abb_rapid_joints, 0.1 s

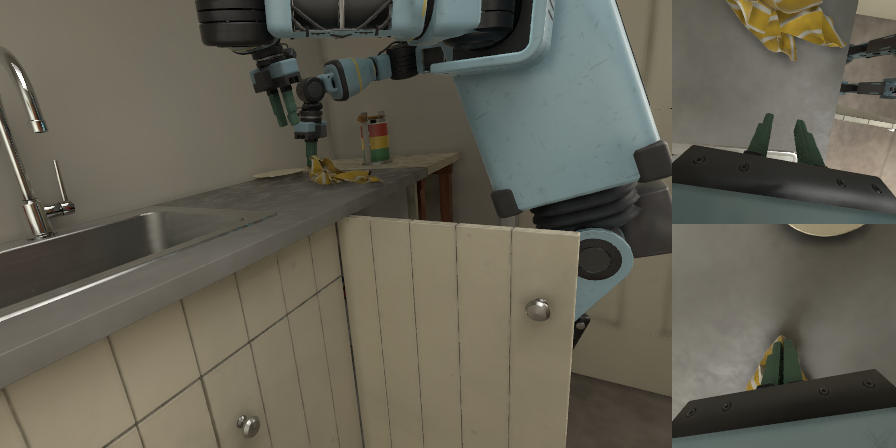R joints 115 6 -107 65 96 -72 53, 592 -16 970, 14 2 -99, 9 -100 0, 3. L joints 112 48 -80 104 103 -93 -39, 468 203 1093, -2 -20 -98, -99 12 -1, 30. Torso joints 468. Base. Camera -97 839 1064, 57 -78 -26, -82 -56 -12
T_ROB_R: MoveAbsJ [114.8,5.6,-107.4,65.1,96.3,-72.5,53.4], vmax, fine, tool0;
T_ROB_R: g_MoveTo 2.5;
T_ROB_L: MoveAbsJ [112.2,48.3,-79.6,104.5,103.1,-92.8,-38.7], vmax, fine, tool0;
T_ROB_L: g_MoveTo 30.1;
Set_torso [468.0];
Set_base [0.0,0.0,0.0];

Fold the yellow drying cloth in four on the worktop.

T_ROB_R: MoveAbsJ [112.3,3.7,-107.3,59.1,95.9,-71.9,49.7], vmax, fine, tool0;
T_ROB_R: g_MoveTo 5.4;
Set_base [-0.1,0.0,0.0];
